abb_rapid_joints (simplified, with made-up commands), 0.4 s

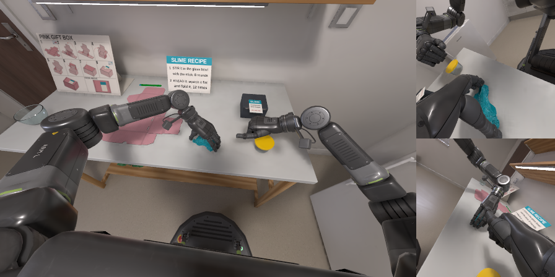R joints 45 45 -41 106 97 -64 -36, 431 -100 883, -5 33 -94, 24 92 31, 0, tips 54 100 78, 23 46 56, 5 45 53, -12 42 47, -29 44 50. L joints 76 36 -85 88 109 -66 -66, 444 78 813, 0 1 -100, 34 94 0, 96, tips 15 17 121, 21 -111 122, 4 -110 123, -13 -110 119, -28 -101 104. Torso joints 253. Base. Head 7 50. Camera 106 9 1332, 58 8 -81, 12 -99 -1
T_ROB_R: MoveAbsJ [44.6,45.0,-40.5,106.3,96.6,-64.2,-35.5], v10, fine, tool0;
T_ROB_R: g_MoveTo 0.0;
T_ROB_R: Set_thumb [54.3,100.5,77.6];
T_ROB_R: Set_index [22.6,46.3,56.2];
T_ROB_R: Set_middle [5.2,44.6,52.9];
T_ROB_R: Set_ring [-12.2,41.9,46.7];
T_ROB_R: Set_little [-28.9,43.7,49.5];
T_ROB_L: MoveAbsJ [76.0,35.7,-84.7,88.5,108.7,-66.3,-65.8], v10, fine, tool0;
T_ROB_L: g_MoveTo 96.0;
T_ROB_L: Set_thumb [15.0,16.7,121.1];
T_ROB_L: Set_index [20.6,-111.1,121.5];
T_ROB_L: Set_middle [4.0,-109.8,123.4];
T_ROB_L: Set_ring [-12.8,-110.4,119.3];
T_ROB_L: Set_little [-27.7,-100.6,104.4];
Set_torso [252.8];
Set_base [0.0,0.0,0.0];
Set_head [7.0,49.9];

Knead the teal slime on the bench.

T_ROB_R: MoveAbsJ [44.7,44.9,-40.5,106.1,96.6,-64.3,-35.5], v10, fine, tool0;
T_ROB_R: Set_index [22.6,47.8,55.5];
T_ROB_R: Set_middle [5.2,46.1,51.7];
T_ROB_R: Set_ring [-12.3,43.2,46.1];
T_ROB_R: Set_little [-29.0,44.0,49.3];
T_ROB_L: MoveAbsJ [75.8,35.5,-84.7,88.1,108.6,-66.3,-66.0], v10, fine, tool0;
T_ROB_L: g_MoveTo 82.2;
T_ROB_L: Set_thumb [14.9,1.4,123.9];
T_ROB_L: Set_index [21.0,-93.3,125.1];
T_ROB_L: Set_middle [4.1,-96.8,125.5];
T_ROB_L: Set_ring [-12.7,-91.6,121.6];
T_ROB_L: Set_little [-27.3,-81.3,108.9];
Set_base [0.0,-0.1,0.0];
